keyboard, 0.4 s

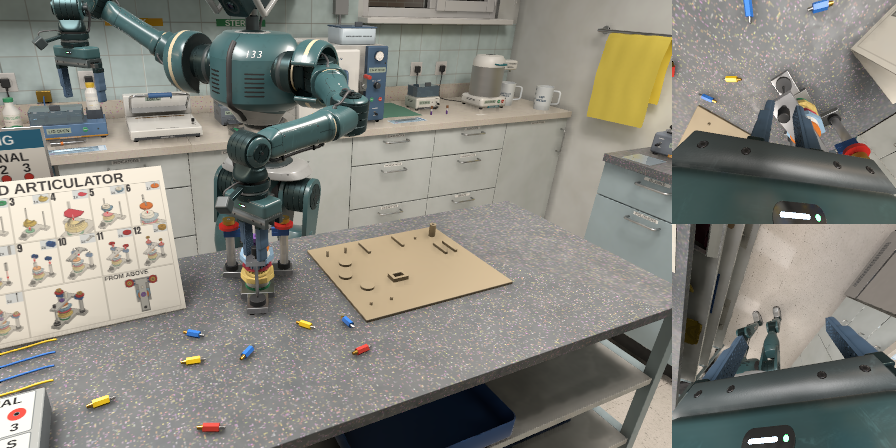R -649 259 1293, 0 100 0, -92 0 40, 110. L -144 463 842, 1 100 1, -79 0 61, 27. Base. Camera 600, 1 43 90, 100 -3 0

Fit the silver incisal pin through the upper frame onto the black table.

L> a2 r51 w6
